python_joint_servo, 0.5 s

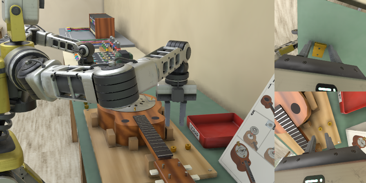R joints 118 74 -110 107 -81 94 -31, 397 -368 97, 0 0 -100, 89 -47 0, 30. L joints 98 67 -108 118 -92 80 -55, 378 280 -4, 0 0 -100, 96 -27 0, 56. Torso joints 347. Base. Camera -146 -1092 485, 47 82 -31, 87 -50 0
right.servo_j([2.055, 1.289, -1.926, 1.861, -1.412, 1.641, -0.533])
right.gripper.move(0.030)
left.servo_j([1.718, 1.165, -1.877, 2.062, -1.600, 1.394, -0.953])
left.gripper.move(0.056)
torso.move(0.347)
base.move(0.000, 0.000, 0.000)

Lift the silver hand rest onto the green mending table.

right.servo_j([2.053, 1.290, -1.927, 1.862, -1.414, 1.638, -0.533])
left.servo_j([1.814, 1.131, -1.840, 2.078, -1.505, 1.478, -0.974])
left.gripper.move(0.044)
torso.move(0.348)
